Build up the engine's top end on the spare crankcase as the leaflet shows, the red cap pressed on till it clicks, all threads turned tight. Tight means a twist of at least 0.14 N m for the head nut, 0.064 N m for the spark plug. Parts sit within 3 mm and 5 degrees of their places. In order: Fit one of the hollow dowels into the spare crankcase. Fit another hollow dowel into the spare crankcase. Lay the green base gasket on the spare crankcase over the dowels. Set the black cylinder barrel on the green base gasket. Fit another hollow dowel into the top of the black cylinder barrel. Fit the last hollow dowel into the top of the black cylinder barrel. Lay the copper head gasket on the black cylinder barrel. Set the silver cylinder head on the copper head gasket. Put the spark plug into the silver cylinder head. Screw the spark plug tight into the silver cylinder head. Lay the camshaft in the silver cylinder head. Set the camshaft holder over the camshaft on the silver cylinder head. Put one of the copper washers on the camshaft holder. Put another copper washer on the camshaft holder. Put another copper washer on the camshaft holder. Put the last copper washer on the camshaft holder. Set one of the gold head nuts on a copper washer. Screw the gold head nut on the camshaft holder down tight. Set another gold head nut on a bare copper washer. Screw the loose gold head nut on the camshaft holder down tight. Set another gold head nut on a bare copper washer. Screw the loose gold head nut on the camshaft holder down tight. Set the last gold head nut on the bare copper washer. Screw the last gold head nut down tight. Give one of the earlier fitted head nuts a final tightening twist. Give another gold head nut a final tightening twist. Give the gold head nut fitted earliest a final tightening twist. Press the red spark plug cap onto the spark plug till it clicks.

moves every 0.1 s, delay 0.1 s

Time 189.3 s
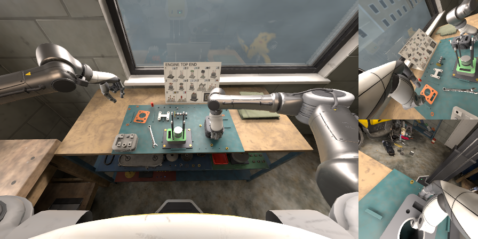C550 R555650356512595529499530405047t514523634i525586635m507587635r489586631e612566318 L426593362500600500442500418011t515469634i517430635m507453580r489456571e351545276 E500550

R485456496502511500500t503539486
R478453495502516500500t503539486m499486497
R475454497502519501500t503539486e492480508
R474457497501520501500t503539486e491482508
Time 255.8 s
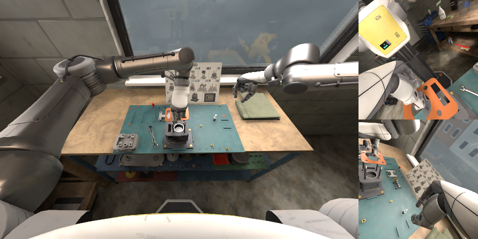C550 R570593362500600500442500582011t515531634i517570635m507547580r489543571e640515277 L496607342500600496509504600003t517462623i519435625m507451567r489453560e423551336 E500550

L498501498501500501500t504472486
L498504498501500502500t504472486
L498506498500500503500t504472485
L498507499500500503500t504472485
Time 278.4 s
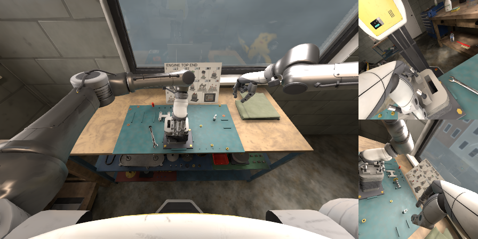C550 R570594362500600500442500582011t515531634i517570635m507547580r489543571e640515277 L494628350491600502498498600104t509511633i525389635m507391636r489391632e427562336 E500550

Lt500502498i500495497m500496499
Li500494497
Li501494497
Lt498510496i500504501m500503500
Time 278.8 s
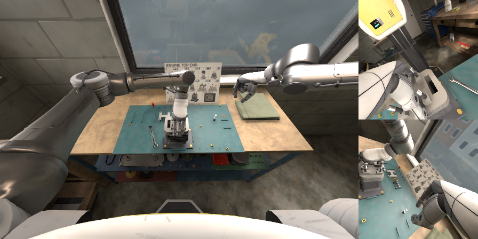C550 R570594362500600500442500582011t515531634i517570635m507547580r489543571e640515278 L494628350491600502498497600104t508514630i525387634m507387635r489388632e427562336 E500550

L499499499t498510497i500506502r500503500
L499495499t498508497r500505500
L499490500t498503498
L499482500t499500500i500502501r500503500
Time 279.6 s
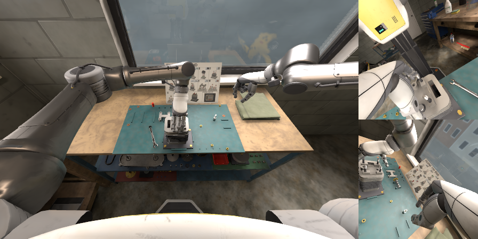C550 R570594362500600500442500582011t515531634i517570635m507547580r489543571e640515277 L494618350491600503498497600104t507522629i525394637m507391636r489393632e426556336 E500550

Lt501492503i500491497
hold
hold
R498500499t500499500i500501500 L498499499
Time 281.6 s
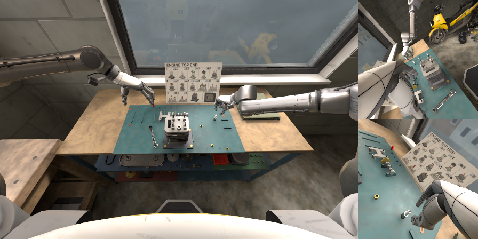C550 R564644388500600500450501587013t515529634i517571635m507547580r489543571e627550307 L446598360500600496405499469104t508513632i525385634m507385634r489384630e360534291 E500550

L462492507502462500500
L466492506502467501500
L475493504502475501500
L484495502501483501500
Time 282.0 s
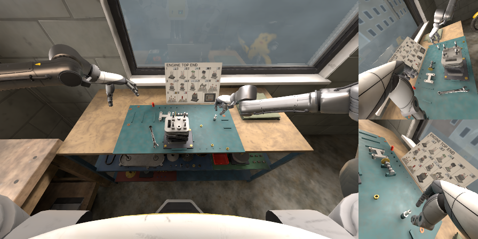C550 R564644389500600500450500587013t515529634i517571635m507547580r489543571e627550308 L430594363501600499433500426104t508513632i525385634m507385634r489384630e354530279 E500550

L492497501501491501500
hold
hold
hold
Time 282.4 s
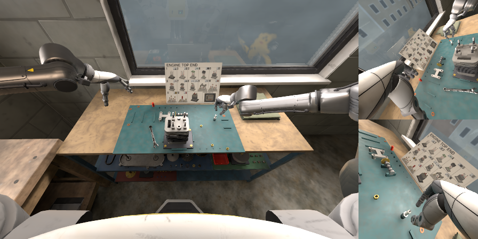C550 R564644389500600500450500587013t515529634i517571635m507547580r489543571e627550308 L427593364500600500442500418104t508513632i525385634m507385634r489384630e353530278 E500550

hold
hold
L501500499
L502500499
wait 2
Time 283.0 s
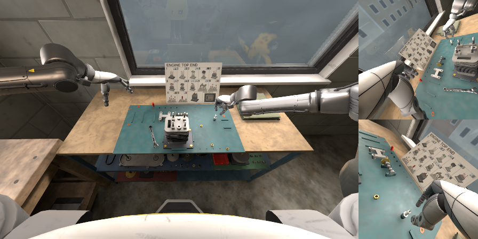C550 R564644389500600500450500587013t515529634i517571635m507547580r489543571e627550308 L427594364500600500442500419104t508513632i525385634m507385634r489384630e353530278 E500550

hold
Re495493505
Re490483510
Re486477513
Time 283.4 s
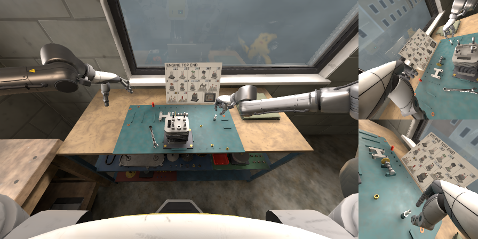C550 R564644389500600500450500587013t515529634i517571635m507547580r489543571e626548309 L427594364500600500442500419104t508513632i525385634m507385634r489384630e353531278 E500550

Re485478513
Re487484511
Re487484510
Re487488510
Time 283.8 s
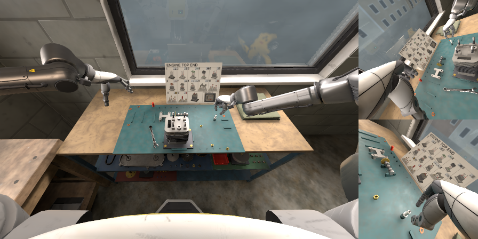C550 R564644389500600500450500587013t515529634i517571635m507547580r489543571e621539313 L428594364500600500442500419104t508513632i525385634m507385634r489384630e353531278 E500550

Re488490509
Re491493507
hold
hold
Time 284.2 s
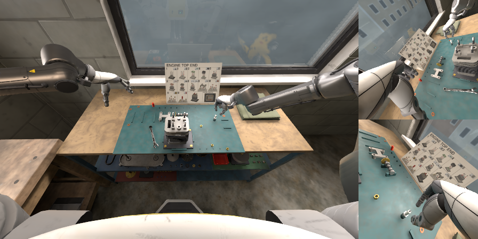C550 R564644389500600500450500587013t515529634i517571635m507547580r489543571e619536315 L427594364500600500442500419104t508513632i525385634m507385634r489384630e353531278 E500550

hold
R500500499
R498504498
R497509498
R496515498
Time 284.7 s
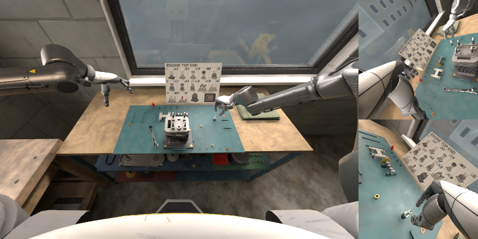C550 R564646388500600500450500587013t515529634i517571635m507547580r489543571e618538315 L428594364500600500442500419104t508513632i525385634m507385634r489384630e353531278 E500550

R496518497501501501500
R497516498e498519503
R500512498
R500506498
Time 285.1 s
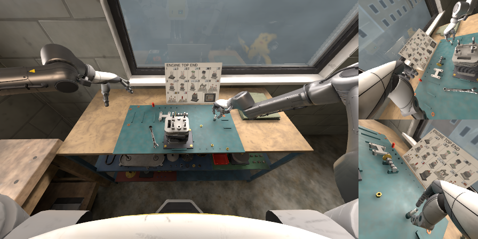C550 R562653388500600500451499587013t515529634i517571635m507547580r489543571e618544316 L427594364500600500442500419104t508513632i525385634m507385634r489384630e353530278 E500550

hold
L500499498
Rt500502500i499499500
Rt501505500i500496500
hold
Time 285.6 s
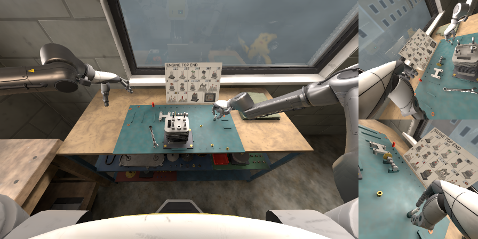C550 R562653388499600500451499587011t515531634i516570635m507547580r489543571e619545316 L427593364500600500442500419104t508513632i525385634m507385634r489384630e353530278 E500550

Rt500504500i500495500
Rt500504500i500495500
Ri500495500
Rt501504500i501495500
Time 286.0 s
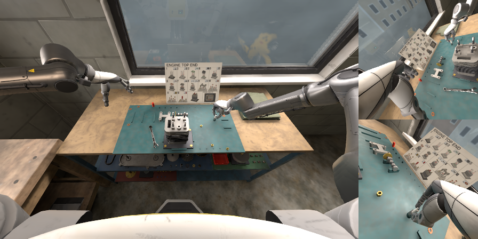C550 R562653388499600500451499587003t516536634i517564636m507547580r489543571e618545316 L427594364500600500442500419104t508513632i525385634m507385634r489384630e353530278 E500550

Rt501504500i501495500
Ri501495500
Rt500501500i500497499
Rt500506498i501493497m500500498r500500498
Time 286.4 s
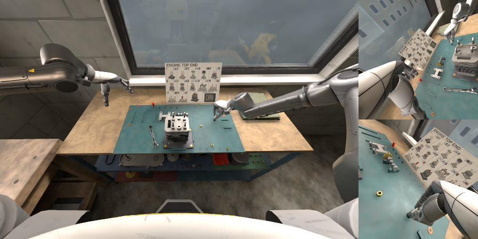C550 R562653388499600501451499587000t516538635i517562636m507547580r489543571e619545316 L427594364500600500442500419104t508513632i525385634m507385634r489384630e353530278 E500550

Rt501510497i502490496m500500496r500500497
Rt501510497r500500497
Rt501510497i501490497m500500497r500500497
Rt501510497m500500497r500500497
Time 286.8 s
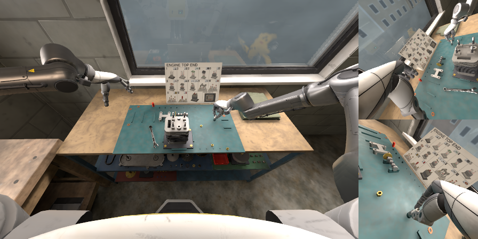C550 R562653388499600501451499587000t517539634i518561635m507547576r489543568e618545316 L427594364500600500442500419104t508513632i525385634m507385634r489384630e353530278 E500550

Rt501510497m500500497r500500497
Rt501510497m500500497r500500497
R500498499t501510497m500500497r500501497
R500492499
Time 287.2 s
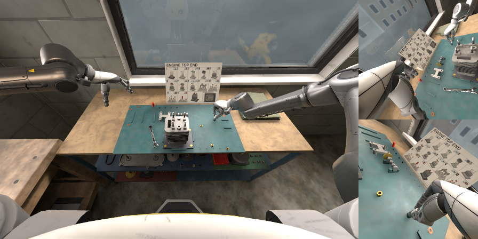C550 R562653388499600501451499587000t517539634i517561636m507547573r489544564e618545316 L427594364500600500442500419104t508513632i525385634m507385634r489384630e353530278 E500550

R499483499500498500500t501510497m500500497r500501497
R494471497500492500500
R487462494500484500500t501510497m500500497r500501498
R478455491500474500500
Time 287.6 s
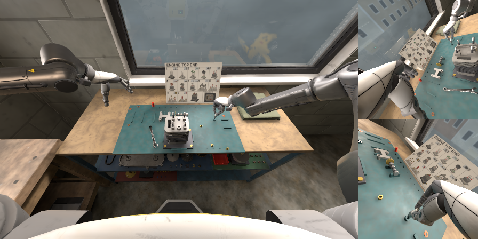C550 R559642387499600501441499581000t517539634i517560636m507547570r489545561e618536315 L427594364500600500442500419104t508513632i525385634m507385634r489384630e353530278 E500550

R471451489499466499500t501510497m500501498r500502499
R468450488499462499500
R467450488499461500500
R467451487499460500500e478482510
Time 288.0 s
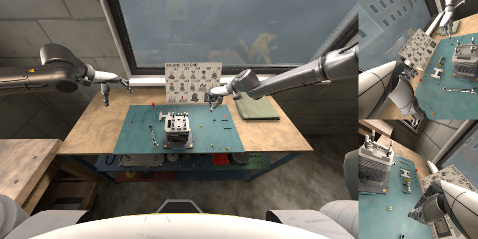C550 R547622383500600501408500540000t517539634i517560636m507548568r489547560e612522317 L427594364500600500442500419104t508513632i525385634m507385634r489384630e354530278 E500550

R466452485499460500500e478490512
R465457481499459500500
R463463475499458500500
R461470469499457499500
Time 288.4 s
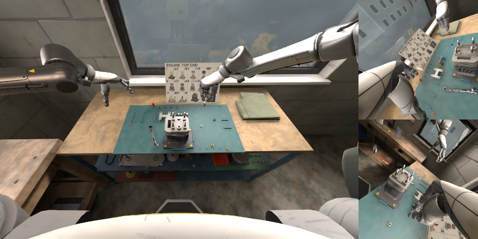C550 R531605375500600501402500482000t517539634i517560636m507548568r489547560e602516321 L427594364500600500442500419104t508513632i525385634m507385634r489384630e353530278 E500550

R460477464499458499500
R459485459498459500500
R459492456498460500500
R460496455499460499500
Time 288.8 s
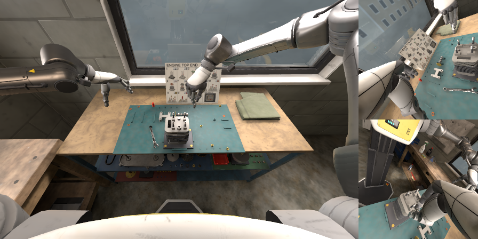C550 R514598359500600501430500429000t517539634i517560636m507548568r489547560e588513326 L428594364500600500442500419104t508513632i525385634m507385634r489384630e354530278 E500550

R462499455499462499500e453498513
R468509461499468500500e456504512
R476520470499476500500
R488523483500486500500
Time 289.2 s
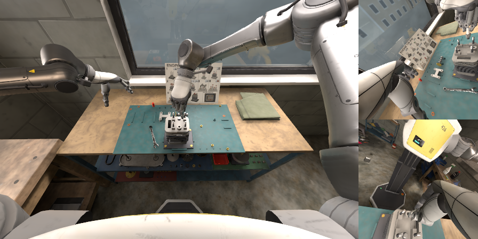C550 R501602343500600500469501405000t517539634i517561636m507548568r489547560e572514331 L428594364500600500442500419104t508513632i525385634m507385634r489384630e354530278 E500550

R497519493
R501510498
hold
hold
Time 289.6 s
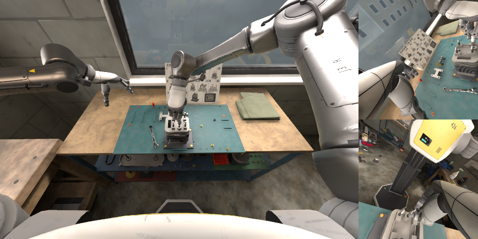C550 R499607342500600501474501404000t517539634i517561636m507548568r489547560e569517332 L428594364500600500442500419104t508513632i525385634m507385634r489384630e354530278 E500550

hold
R501501497
R501502497t501510497
Rt501510497
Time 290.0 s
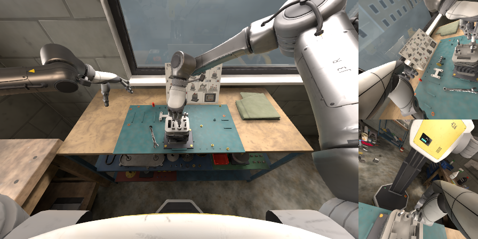C550 R499608341500600501473501404000t517539634i517561636m507548568r489547560e569517333 L428594364500600500442500419104t508513632i525385634m507385634r489384630e354530278 E500550

R502500498t501510497
Rt501510497
Rt501510497
Rt501510497
R501501499499500500500t501510497
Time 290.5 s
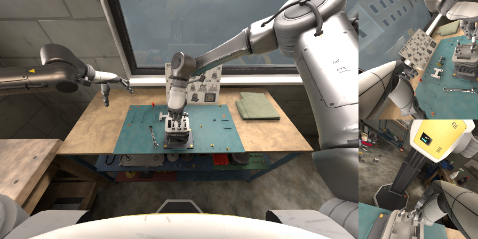C550 R499608341500600501473501404000t517539634i517561636m507548568r489547560e569517333 L428594364500600500442500419104t508513632i525385634m507385634r489384630e354530278 E500550

R501503499t501510497
R501504499t501510497
R501503499t501510497
R501503499t501510497
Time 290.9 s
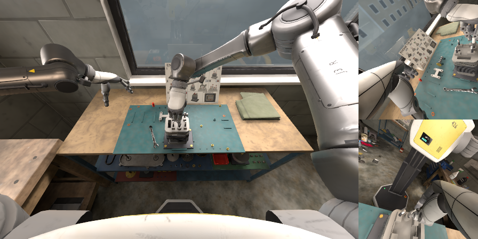C550 R499609341500600500473500404000t517539634i517561636m507548568r489547560e569519333 L428594364500600500442500419104t508513632i525385634m507385634r489384630e354530278 E500550

R501504499t501510497
R502504499t501510497
R502503499t501510497
Rt501510497
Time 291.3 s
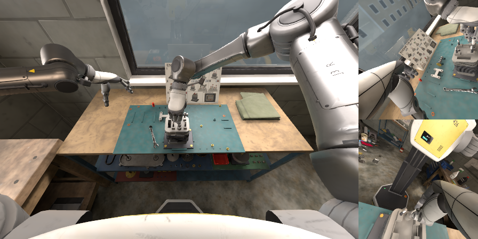C550 R500611341500600500473500404000t517539634i517561636m507548568r489547560e569520333 L428594364500600500442500419104t508513632i525385634m507385634r489384630e354530278 E500550

R501500498t501510497
Rt501510497
Rt501510497
R501499499500503500500t501511496
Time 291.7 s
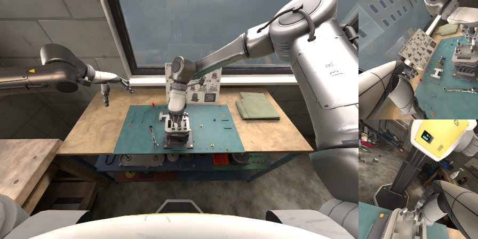C550 R500612341500600500473500404000t517538634i517560636m507548568r489547560e569520333 L428594364500600500442500419104t508513632i525385634m507385634r489384630e354530278 E500550

R501499499501518500500t500508497i501493497
R501499499501536500500t500505498i501496498m500500501r500499501
R502499499500544501500t500506498i501495498m500500502r500499502e535493491
R502499499500546501500t500507498i501494498
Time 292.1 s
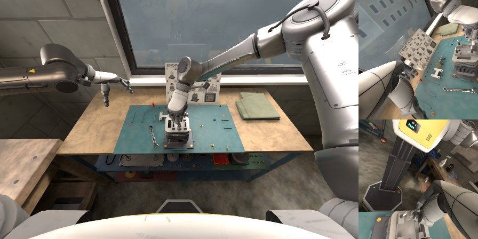C550 R499612341501600500436501423000t517539634i518561635m507548569r489546561e578518331 L428594364500600500442500419104t508513632i525385634m507385634r489384630e354530278 E500550

R501499499500546501500t500508498i501492498
R500498499500547501500t500509497i501491497m500500499r500500499
R501499499501547501500t500510497i501490497
R501499499501546501500t501512496i502489496r500501499
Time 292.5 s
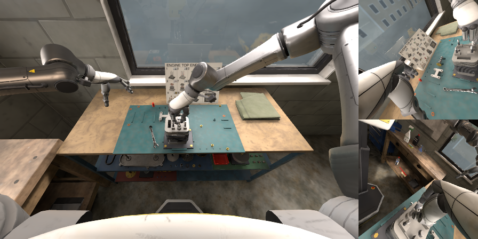C550 R499612341501600499402501481000t517539634i517560635m507548569r489546561e588511326 L428594364500600500442500419104t508513632i525385634m507385634r489384630e354531278 E500550

R501499499501546501500t501511497m500500499r500501499
R501499499501547501500t501511496
R500499499501546500500t500511497
R500499499501546500500t501512497
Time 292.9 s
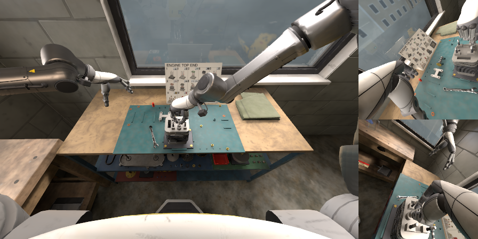C550 R499612342500600499412500547000t517539634i518560635m507548568r489547560e583500322 L427594364500600500442500419104t508513632i525385634m507385634r489384630e354531278 E500550

R501498499501546500500t501512497
R501499500501547500500t501513496i501491497e463490502
R501499500501547499500t501512496e471505508
R502499499501546499500e474513511
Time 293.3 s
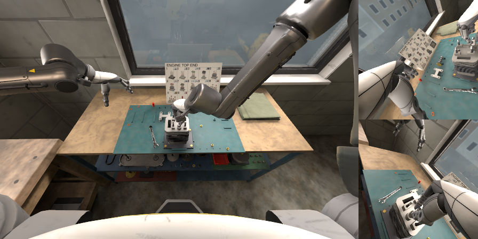C550 R499612342499600499461500592000t516538634i518560635m507548568r489547560e570496323 L428594364500600500442500419104t508513632i525385634m507385634r489384630e354530279 E500550

R502500499501546499500t501513496e473516513
R502500498501543498500
R502499498500527498500t501512496
R501499498501510499500t501509497i501493497
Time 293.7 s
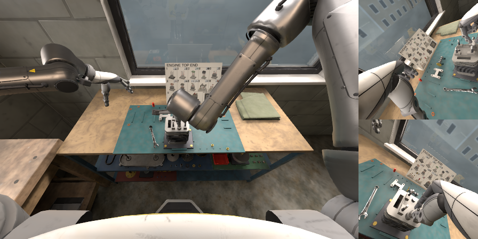C550 R499612342499600499516501599000t517539634i518560635m507548568r489547560e560500326 L428594364500600500442500419104t508513632i525385634m507385634r489384630e354531278 E500550

Rt500503499i500497499
Rt500499500i500501500
hold
Rt500499500
